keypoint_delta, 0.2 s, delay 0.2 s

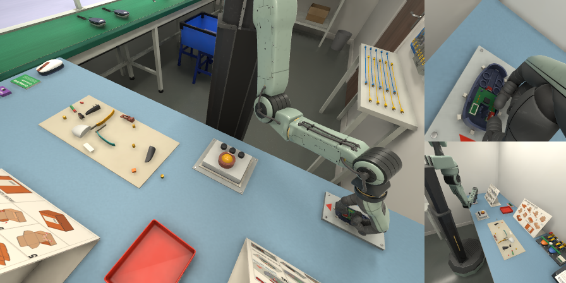R 499 590 221, -14 98 10, 82 18 -55, 5, tips 22 39 129, 24 74 131, 8 52 87, -14 48 79. Base. Camera 621, 9 76 64, 99 -11 0

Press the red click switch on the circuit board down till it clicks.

R490490506523505486515499490t500505500i500496500m500500501r500500501 B500500500
